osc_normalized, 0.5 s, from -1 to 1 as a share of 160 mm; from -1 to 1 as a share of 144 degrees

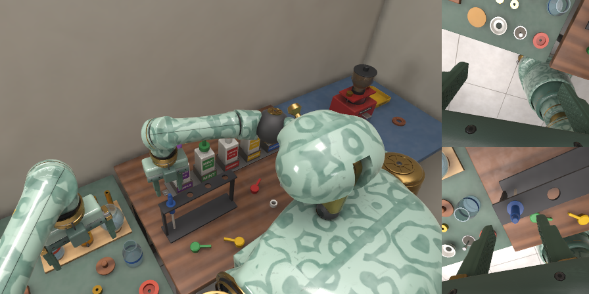R 492 81 225, 0 0 -100, -24 -97 0, 51. L 388 340 328, 0 0 -100, -1 -100 0, 110. Base. Camera -65 345 993, 55 -44 -71, -61 -79 2

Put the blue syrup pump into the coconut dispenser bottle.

[-0.008, 0.009, -0.056, 0.000, 0.000, 0.002, 0.38, 0.000, 0.000, 0.000, 0.000, 0.000, 0.000, -1.00, 0.000, 0.000, 0.000]
